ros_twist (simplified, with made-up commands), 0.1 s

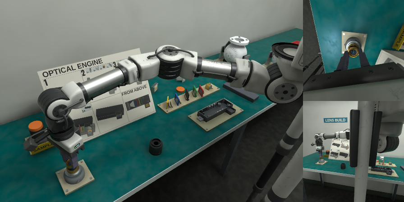R 693 494 86, 0 0 -100, 100 0 0, 29. Base. Camera 259 722 657, 43 -67 -60, -82 -57 5

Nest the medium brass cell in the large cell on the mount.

twist: {linear: {x: 0.000, y: 0.000, z: 0.000}, angular: {x: 0.00, y: 0.00, z: 0.00}}
gripper: {position: 0.024}
cmd_vel: {linear: {x: 0.000, y: 0.000}, angular: {z: 0.00}}
